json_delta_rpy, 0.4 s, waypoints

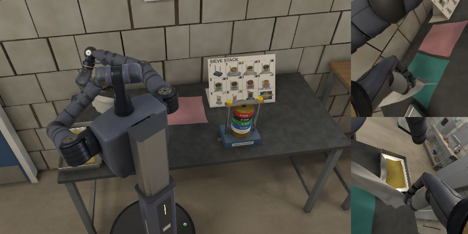R 588 -60 221, -1 2 -100, -42 91 2, 0, tips 16 31 123, 18 45 124, 6 43 124, -10 43 56, -22 42 51. L 414 -167 221, 1 -2 -100, -41 91 -2, 0, tips 15 -29 124, 19 -45 124, 6 -41 122, -10 -43 56, -22 -42 51. Base. Camera -806 409 1324, 57 -44 -69, -64 -77 -3

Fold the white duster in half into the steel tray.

{"right": {"position": {"x": 0.0, "y": -2.7, "z": 0.1}, "rotation": {"roll": 0.0, "pitch": 0.0, "yaw": -0.3}, "thumb": {"thumb_x": 1.2, "thumb_y": 18.9, "thumb_z": -6.2}, "index": {"index_x": 2.1, "index_y": -8.5, "index_z": -3.7}, "middle": {"middle_x": -1.0, "middle_y": -6.4, "middle_z": -4.5}, "ring": {"ring_x": -0.1, "ring_y": 0.3, "ring_z": -0.1}, "little": {"little_x": 0.5, "little_y": -0.3, "little_z": 0.2}}, "left": {"position": {"x": -0.7, "y": -1.5, "z": -0.1}, "rotation": {"roll": 0.1, "pitch": 0.0, "yaw": 0.0}, "thumb": {"thumb_x": 1.8, "thumb_y": -19.8, "thumb_z": -6.4}, "index": {"index_x": 1.0, "index_y": 8.4, "index_z": -3.9}, "middle": {"middle_x": -0.9, "middle_y": 4.9, "middle_z": -3.1}, "ring": {"ring_x": -0.2, "ring_y": -0.3, "ring_z": -0.2}, "little": {"little_x": 0.7, "little_y": 0.8, "little_z": 0.6}}, "base": {"forward": 0.0, "left": 0.0, "turn_left": 2.9}}
